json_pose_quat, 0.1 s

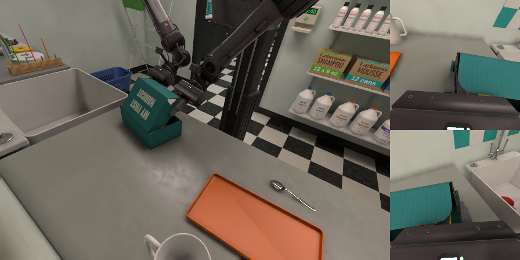R 488 -98 119, 86 -4 -50, -7 -100 -4, 22. L 490 89 118, 87 2 -50, 6 -100 6, 2. Base. Camera 817 527 475, -57 -54 -62, -74 67 9
{"right": {"position": [0.488, -0.098, 0.119], "rotation": [0.001, -0.866, 0.044, -0.498], "gripper": 0.022}, "left": {"position": [0.490, 0.089, 0.118], "rotation": [0.010, 0.865, 0.040, 0.500], "gripper": 0.002}, "base": [0.000, 0.000, 0.000]}

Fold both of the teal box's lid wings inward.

{"right": {"position": [0.485, -0.098, 0.119], "rotation": [0.002, -0.868, 0.044, -0.494]}, "left": {"rotation": [0.011, 0.865, 0.040, 0.500], "gripper": 0.001}}
